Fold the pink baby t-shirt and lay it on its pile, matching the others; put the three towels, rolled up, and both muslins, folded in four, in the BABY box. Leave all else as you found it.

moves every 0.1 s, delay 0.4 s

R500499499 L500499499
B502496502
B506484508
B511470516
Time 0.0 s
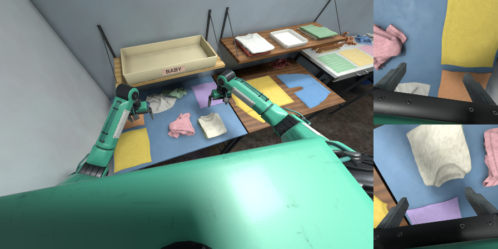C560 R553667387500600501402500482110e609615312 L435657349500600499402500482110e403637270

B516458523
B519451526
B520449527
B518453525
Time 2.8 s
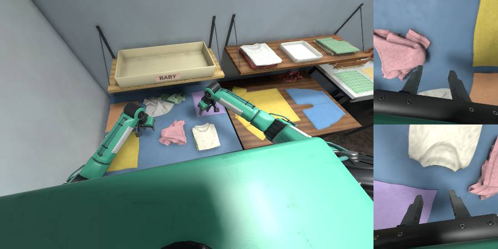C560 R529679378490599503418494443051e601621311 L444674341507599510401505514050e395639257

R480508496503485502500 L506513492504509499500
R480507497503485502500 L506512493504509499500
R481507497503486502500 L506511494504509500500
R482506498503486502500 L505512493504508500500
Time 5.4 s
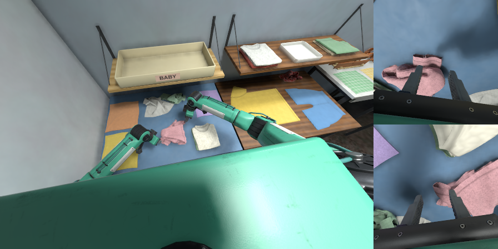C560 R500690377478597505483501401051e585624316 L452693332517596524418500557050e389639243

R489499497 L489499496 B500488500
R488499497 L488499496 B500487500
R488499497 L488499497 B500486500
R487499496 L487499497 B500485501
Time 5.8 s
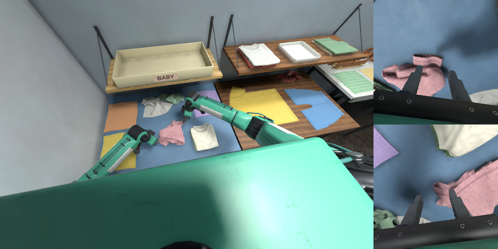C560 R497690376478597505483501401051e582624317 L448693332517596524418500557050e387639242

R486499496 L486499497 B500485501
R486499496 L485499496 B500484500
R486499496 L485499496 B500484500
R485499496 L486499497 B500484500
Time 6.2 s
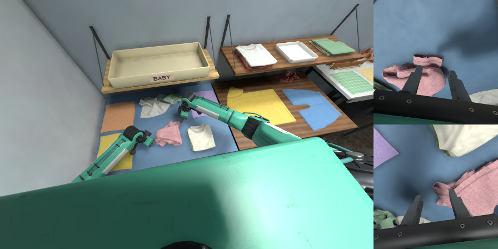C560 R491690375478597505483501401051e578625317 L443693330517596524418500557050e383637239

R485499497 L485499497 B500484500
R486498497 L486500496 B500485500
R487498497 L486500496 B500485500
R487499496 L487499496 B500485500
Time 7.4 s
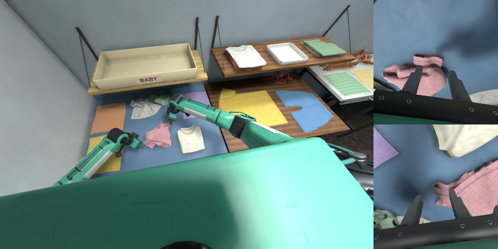C560 R473690371478597505483501401051e564625319 L425693327517596524418500557050e372629232

hold
L500499499
hold
hold
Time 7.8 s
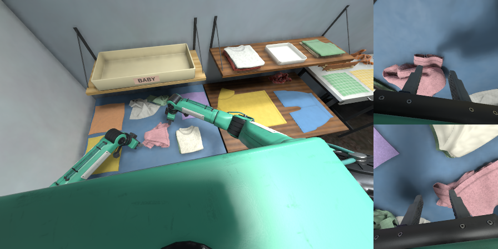C560 R471690371478597505483501401051e562625319 L423693327517596524418500557050e371628232

R498507500499493501500 L503508502500497500500
R494515500499486501500 L505517505500495501500
R493518500499485501500 L506520506500495501500
R494517500499487501500 L505517505500495500500
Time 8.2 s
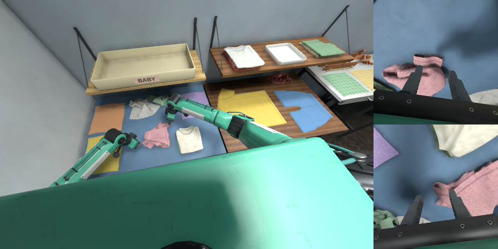C560 R471690371478597505483501401051e562625319 L423693327517596524418500557050e371628232

R495516499499490501500 L505516504500496500500
R495514498499493501500 L505515504500497501500
R496514498 L504513504
R497513499 L503512504
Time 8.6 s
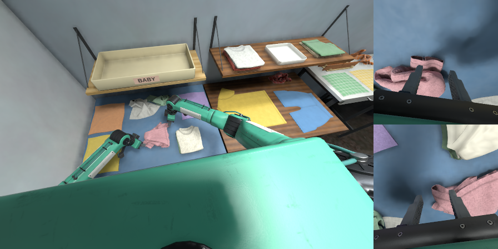C560 R468697371476597499501499400051e558624320 L424700329515596525414500551050e375631233

R498512499 L504511504
R498511498 L504510503
R498511498 L503509503
R498509499 L503508503
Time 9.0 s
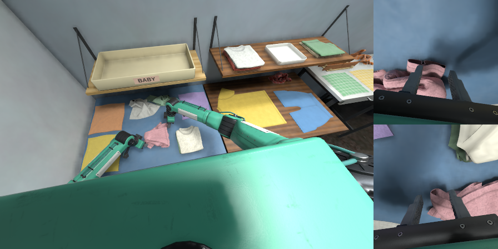C560 R466704371476597495510497401051e551624319 L426707331514596525412500548050e380635234

R499505499 L502507501500500500500
L501507499
hold
hold
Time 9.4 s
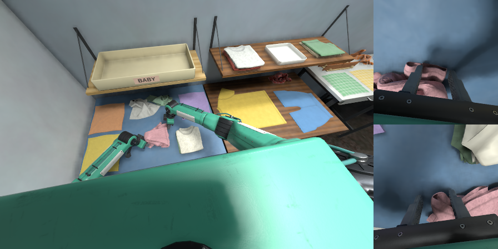C560 R465709371476597495510498400051e547625318 L427711333514596525412500548050e382636237

hold
hold
R502499501
hold
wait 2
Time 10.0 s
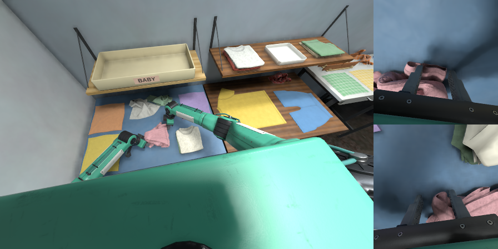C560 R464710371476597495509498400051e545625318 L427711334515596525412501548050e383636238

hold
R501500500500500500492 L500505499501500501492
L500503499
R500500500500500500492 L500503499500499502492
L500503498500499502492
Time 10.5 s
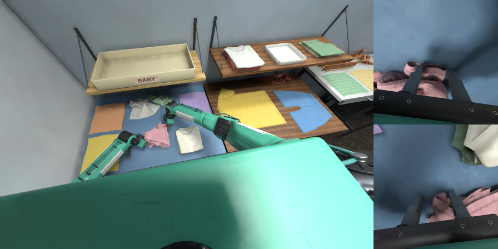C560 R464710372476597496509498400051e545625318 L427711334515596525412501548050e383636238

R501500499500500500492 L500503498500500501492
L500503498500500501492
R501499499500500500492 L499503499500500501492
L499503498500500501492
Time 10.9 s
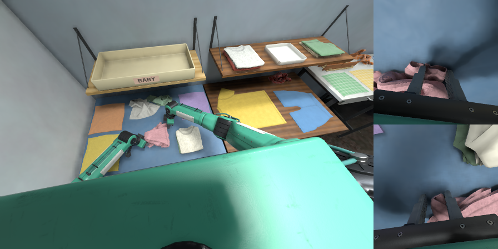C560 R464710372476597495509498400034e545625318 L427711334515596525412501548034e382636237

R500499499500500500492 L499503498500500501492
L499503498500500501492
R501499499501500500496 L499503498500500501493
R501499500 L499503498500500501496
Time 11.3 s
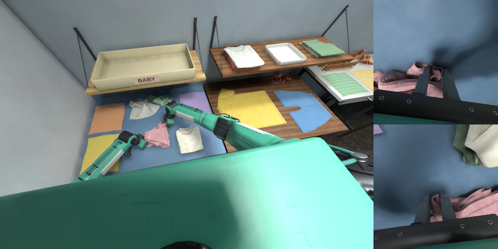C560 R465710371476597495509498400018e545625318 L427711334515596525412501548019e383636237

R501499500500500500497 L500503498500500501497
R500499500
L500503498500500501497
hold
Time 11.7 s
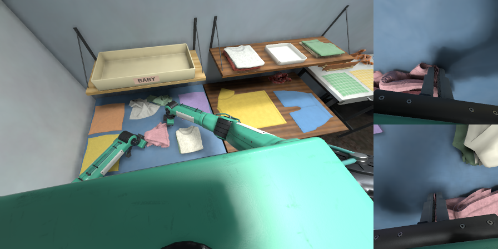C560 R465710371476597496509498400004e546625318 L427711334514596525412501548006e383636237

R501499499
R502497499 L499501498500501500500
R505486496501500499500 L498489498500505502500
R508474494503499498500 L497475498500510504500
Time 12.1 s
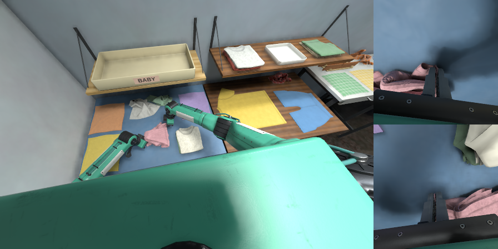C560 R464710371476597496509498400003e545625318 L427711334514596526412500548004e383636237

R510467493503499497500 L496465499500511504500
R510466492503499497500 L495464499500512504500
R509467492503499497500 L495465500500512504500
R509468492503499497500e518492508 L495465500501511504500
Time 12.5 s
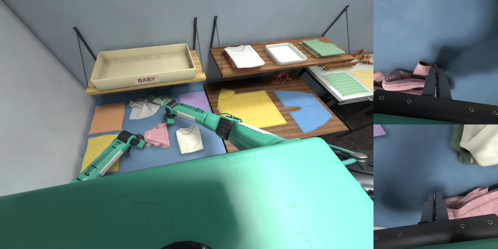C560 R466706370477597497509499400003e548625318 L427708333513596525415498552004e382636236

R509467493504499497500 L494465500501511505500
R509466493504499498500 L494466500500512505500
R509467492503499498500 L494466500500512504500
R509467492503499497500 L493465501501511505500
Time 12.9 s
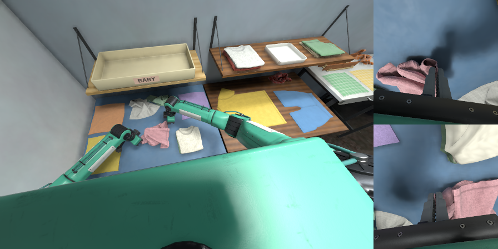C560 R470692368482598502511504401003e559624320 L424692333512596524426493566004e374629239

R509467492504499497500 L493465502501511505500
R508466492504499497500 L492465503501511505500
R508466492504499497500 L491465504501511506500
R509466491504499497500 L491465505501510506500
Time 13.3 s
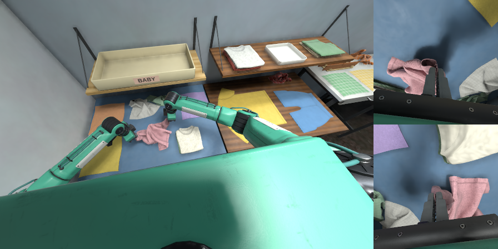C560 R473677364485599508512510401003e566621323 L421677334509597523439487578004e367623242

R509466491504499498500 L491466505501510506500
R509465491505499498500 L490465505501511506500
R508466491505499497500 L490465506501511506500
R507465491505499497500 L489465507501510507500
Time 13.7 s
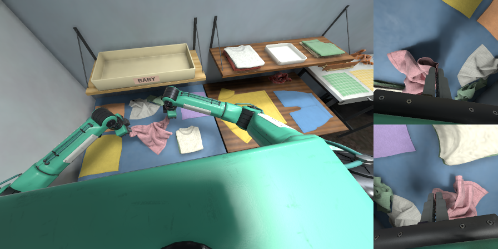C560 R476663361490599514514515402003e571617326 L417663335505597523454482587004e362615246

R508465491504499498500 L489465508501510507500
R508467491504500498500 L489467507501510506500
R505479494 L493479504500506504500
L498493500500502502500
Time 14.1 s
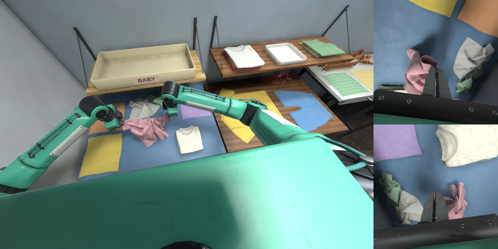C560 R479648357493598521516522404003e573613329 L412648338500597524470477593004e357608250

hold
hold
R502499499
R502499499501499500500
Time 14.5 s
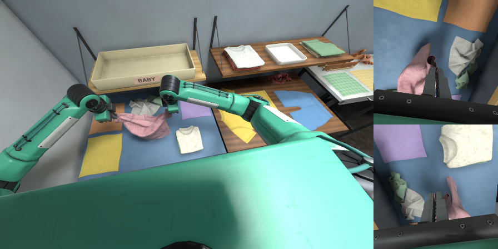C560 R482637354495597525517526405003e574609332 L408637341496597525482474595004e355602254

L503498499
hold
hold
hold
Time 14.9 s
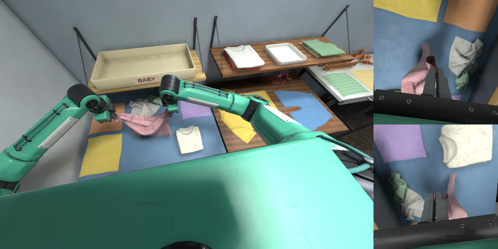C560 R482637354495597525517526405003e574609332 L408637341495597525483474595004e355602254

hold
hold
hold
hold
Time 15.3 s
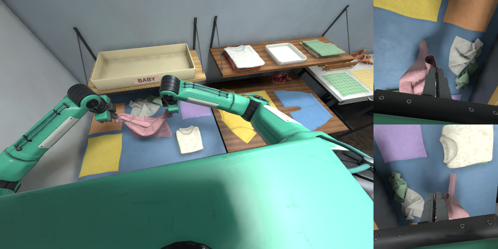C560 R482637354495597526518526405003e574609332 L408637341495597525483474595004e355602255

hold
hold
hold
hold
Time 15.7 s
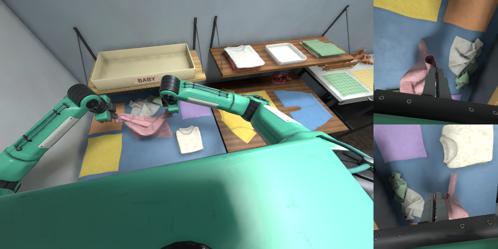C560 R482637354495597526518526405003e574609332 L408637341495597525483474595004e355602255

hold
hold
hold
R506494507501500500500 L500494506501500500500
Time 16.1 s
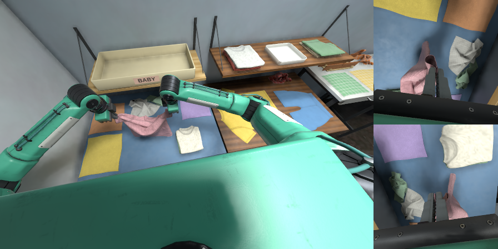C560 R482637354495597526518526405003e574609332 L408637341495597525483474595004e355602255

R511489514502500501500 L499489512502500500500
R514488517 L499487514502501501500
R514489517502500500500 L500487514502501501500
R514487517502500500500 L499487514502500501500
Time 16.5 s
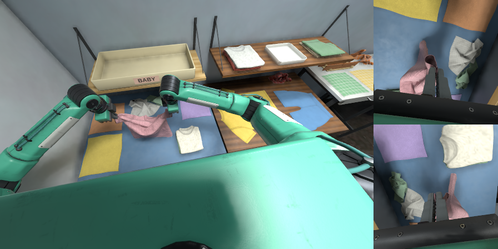C560 R482637355495597526518526405003e574609332 L408637341495597526483474595004e355602255

R513487517502500501500 L498487514502500501500
R513488517503500501500 L498487513502500500500
R513488517 L498487514502500500500
R513488516502500500500 L499488514503500501500
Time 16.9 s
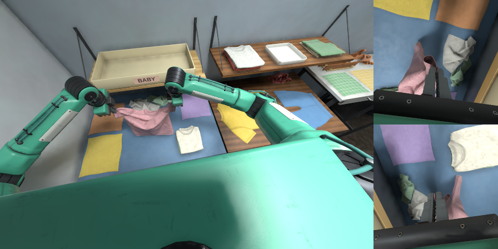C560 R487632363495596528517529406003e578605333 L407632348495596528483471594004e356601259

R513488517502500500500 L499488514
R513488516502500501500 L498487513502500500500
R512488515502500501500 L498488512502500500500
R508492509 L500492507
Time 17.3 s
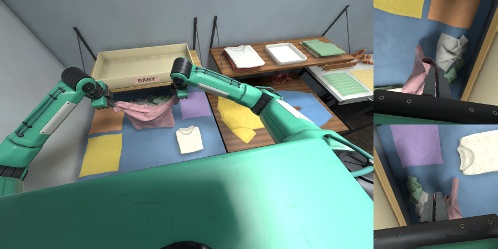C560 R493627370494595531517531407003e583602334 L406627354495595531483469593004e357600263

R503497502501500500500 L501497502
R501499499
hold
hold
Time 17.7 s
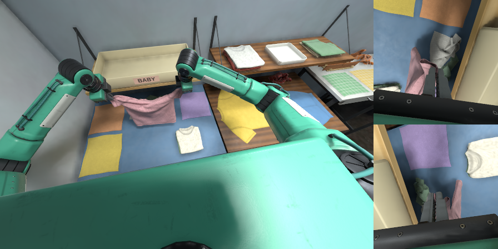C560 R498622377493594533517534407003e587598335 L405622360494594533483466593004e359599268

hold
R501500498
hold
hold
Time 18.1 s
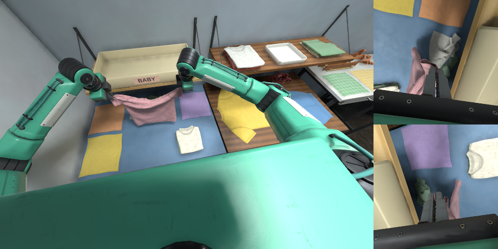C560 R498622378493594534517534408003e587598335 L405622361494594533483466593004e359599268

hold
hold
hold
hold
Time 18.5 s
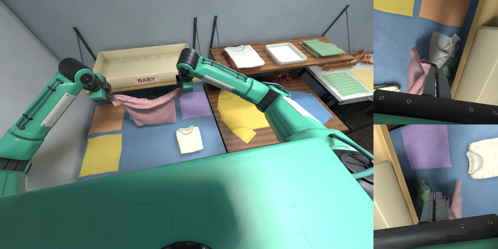C560 R498622377493594534517534408003e587598335 L405622361494594533483466593004e359599268

hold
hold
hold
hold
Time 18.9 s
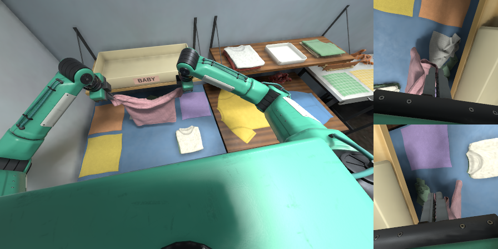C560 R498622377494594534517534408003e587598335 L405622361494594533483466593004e359599268

hold
hold
hold
hold
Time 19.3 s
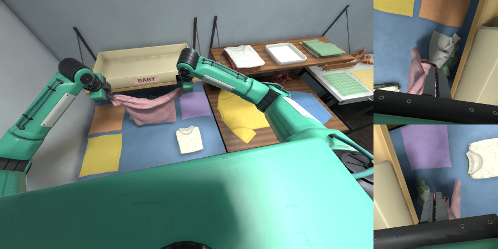C560 R498622377494594534517534408003e587598335 L405622361494594533483466593004e359599268

hold
R502499499 L501498500 B500499501
R503499499500501500500 L502498502501501500500 B500497504
R504499499500502500500 L503499504501502501500 B499494507
R505499499500502500500 L504499506500503501500 B498492510
R506499499501503500500 L505498507500503500500 B498490513
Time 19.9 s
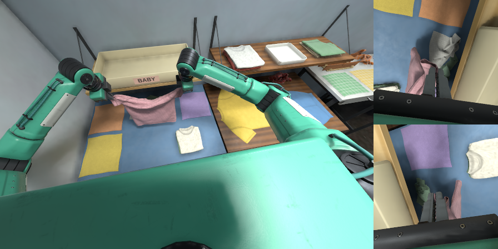C560 R498622377494594534517534408003e587598335 L405622361494594533483466593004e359599268

R506499499501503500500 L505498509500503500500 B499489515
R506499499500503500500 L505499511500504500500 B498487517
R507499500500504500500 L506499512500504500500 B498486518
R508499499500504500500 L506498511501504500500 B498485519
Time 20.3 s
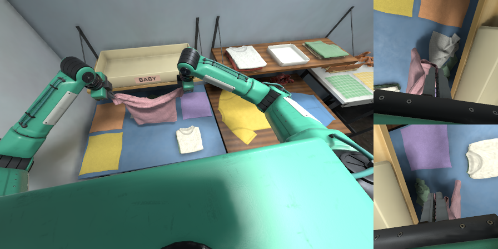C560 R499622377495594534514534407003e588598334 L405622363495594534486466593004e360599270

R508499498500504500500 L507498511501504500500 B498485519
R507499498500504500500 L506499511500504500500 B498485519
R507499498501504500500 L506499510500504501500 B498486518
R506499499501503500500 L506499510501503500500 B498487517
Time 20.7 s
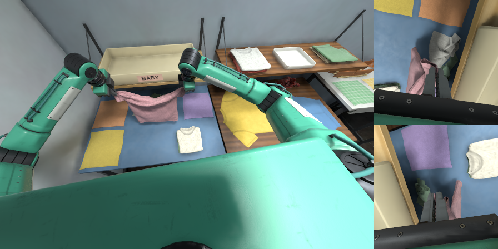C560 R501622377497594534509534406003e589598334 L407622368497594534491466594004e362599275

R505499499500503500500 L505499509501503500500 B498487516
R505499498500503500500 L504498507500503500500 B498489514
R505499498500502500500 L504498506500503500500 B498491512
R503499498500502500500 L503499504 B499493509
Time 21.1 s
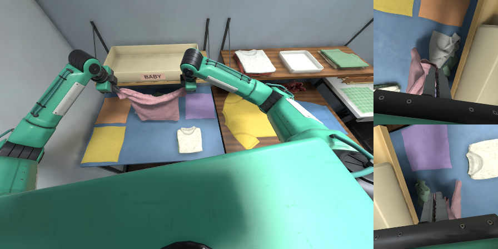C560 R504622377499594534504535406003e590598333 L410622373499594534497466594004e364598279

L502499502 B500496506
R501499499
hold
hold
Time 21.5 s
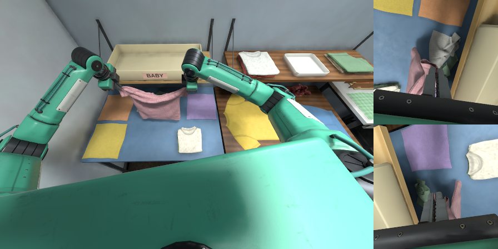C560 R506622377500594534500534406003e591599333 L411622377500594534500466594004e366598281

hold
hold
hold
hold
